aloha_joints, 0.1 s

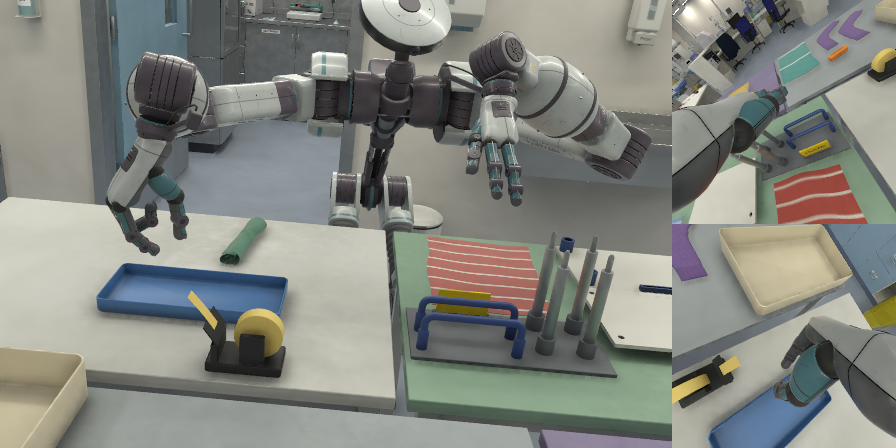R joints 127 43 -67 55 64 -105 70, 918 -477 1008, -17 37 -91, 41 -82 -41, 14, tips 21 34 153, 23 82 155, 9 54 93. L joints 123 37 -60 109 61 -103 61, 761 93 1079, 0 0 -100, -100 -2 0, 35, tips 72 -128 92, 38 -177 119, 6 -189 125. Torso joints 290. Base. Camera 1891 -270 1459, -92 7 -39, 4 100 8
[2.146, 0.647, -1.052, 1.901, 1.069, -1.796, 1.071, 0.29, 0.072, -0.128, 0.092, 0.038, -0.177, 0.119, 0.006, -0.189, 0.125, 2.212, 0.746, -1.171, 0.959, 1.116, -1.830, 1.228, 0.12, 0.021, 0.034, 0.153, 0.023, 0.082, 0.155, 0.009, 0.054, 0.093, 0.290, 0.000, 0.000, 0.000]

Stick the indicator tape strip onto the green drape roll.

[2.144, 0.648, -1.052, 1.901, 1.069, -1.794, 1.071, 0.29, 0.073, -0.128, 0.091, 0.038, -0.177, 0.119, 0.006, -0.189, 0.126, 2.243, 0.642, -1.174, 0.737, 1.119, -1.846, 1.375, 0.12, 0.022, 0.033, 0.153, 0.023, 0.082, 0.155, 0.009, 0.055, 0.092, 0.291, 0.000, 0.000, 0.000]
